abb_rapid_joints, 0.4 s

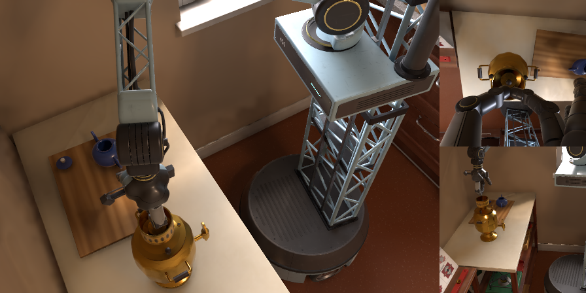R joints 19 62 67 105 108 -64 -22, 670 273 1152, 9 -5 -100, 15 -99 6, 0, tips 0 -15 171, 30 119 161, 0 3 170, -30 120 161. Torso joints 758. Camera 647 802 2077, -17 -56 -81, -94 34 -4
MoveAbsJ [18.8,61.5,67.1,105.2,108.4,-64.2,-21.7], vmax, fine, tool0;
g_MoveTo 0.0;
Set_thumb [0.0,-15.4,171.4];
Set_index [30.3,119.4,161.3];
Set_middle [0.0,3.5,169.7];
Set_ring [-30.3,119.8,161.1];
Set_torso [758.5];

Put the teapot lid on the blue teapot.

MoveAbsJ [25.0,58.6,65.5,108.1,103.9,-60.4,-20.0], vmax, fine, tool0;
g_MoveTo 24.6;
Set_thumb [0.0,-25.8,176.2];
Set_index [30.3,124.9,156.4];
Set_middle [0.0,22.8,178.3];
Set_ring [-30.3,124.3,157.1];
